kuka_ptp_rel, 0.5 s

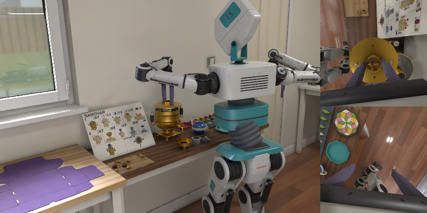R joints 138 100 -105 143 -67 115 -73, 220 -360 299, 0 0 -100, -85 -53 0, 128. L joints 110 57 -99 108 103 -95 -18, 428 275 280, -1 0 -100, 93 36 -1, 55. Torso joints 358. Base. Camera -1276 957 730, 91 -33 -25, -35 -93 -4

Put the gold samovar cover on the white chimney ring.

R: PTP_REL {A1 0.07, A2 -0.04, A3 0.10, A4 0.02, A5 0.16, A6 0.07, A7 0.10}
L: PTP_REL {A1 -2.14, A2 -18.59, A3 0.43, A4 -28.70, A5 0.31, A6 -1.06, A7 -10.16}
L: GRIP(45.4)
